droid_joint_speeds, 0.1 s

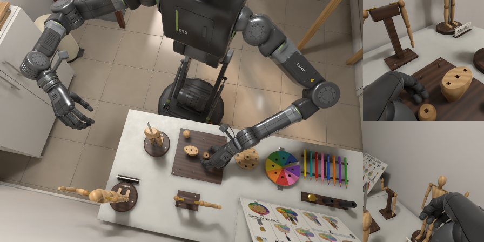R joints 73 54 -57 85 121 -57 -19, 535 -183 313, -6 56 -82, 68 62 38, 50, tips 15 14 125, 21 79 126, 4 80 125, -12 80 122, -27 82 109. L joints 39 70 -66 109 62 -26 46, 427 249 32, -4 -47 -88, -100 9 0, 47, tips 15 -16 124, 24 -78 125, 7 -78 125, -10 -40 66, -22 -39 60. Torso joints 321. Base. Camera 645 222 1033, -30 -14 -94, -43 90 0

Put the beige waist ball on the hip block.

[0.00, 0.00, 0.00, 0.00, 0.00, 0.00, 0.00, 0.48, 0.000, 0.000, 0.000, 0.000, 0.000, 0.000, 0.000, 0.000, 0.000, 0.000, 0.000, 0.000, 0.000, 0.000, 0.000, -0.02, 0.01, 0.00, 0.02, -0.03, 0.01, 0.02, 0.51, 0.000, 0.000, 0.000, 0.000, 0.000, 0.000, 0.000, 0.000, 0.000, 0.000, 0.000, 0.000, 0.000, 0.000, 0.000, 0.000, 0.000, 0.000, 0.00]
